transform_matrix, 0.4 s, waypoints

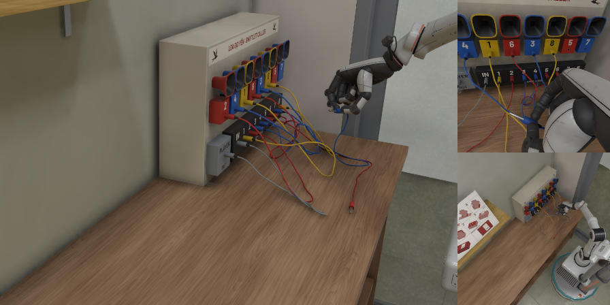R 547 -197 177, 18 46 -87, 91 -42 -3, 0, tips 25 51 154, 26 78 157, 9 64 89, -14 61 80, -31 59 72. Base. Camera 166 1379 684, 39 -84 -37, -90 -43 4
matrix: 0.374 0.909 0.183 0.547 0.784 -0.415 0.461 -0.197 0.495 -0.029 -0.868 0.177; gripper: 0.000; thumb: 0.025 0.051 0.154; index: 0.026 0.078 0.157; middle: 0.009 0.064 0.089; ring: -0.014 0.061 0.080; little: -0.031 0.059 0.072
base: 0.000 0.000 0.000

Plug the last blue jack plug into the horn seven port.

matrix: 0.697 0.612 0.374 0.610 0.529 -0.791 0.308 -0.338 0.484 -0.017 -0.875 0.216; thumb: 0.026 0.064 0.149; index: 0.029 0.067 0.150; middle: 0.009 0.065 0.089; ring: -0.015 0.060 0.080; little: -0.030 0.059 0.072
